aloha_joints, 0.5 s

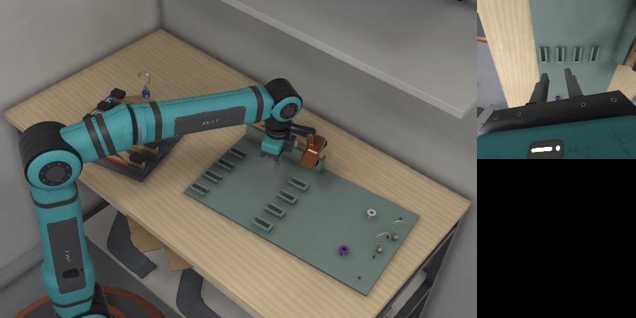R joints 39 -3 98 0 85 46, 500 -359 204, 0 1 -100, 100 8 0, 32. Camera -612 -798 1376, 65 32 -69, 46 -89 3
[0.688, -0.050, 1.714, 0.008, 1.479, 0.799, 0.29]

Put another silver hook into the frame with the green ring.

[0.846, 0.136, 1.504, -0.002, 1.500, 0.570, 0.29]
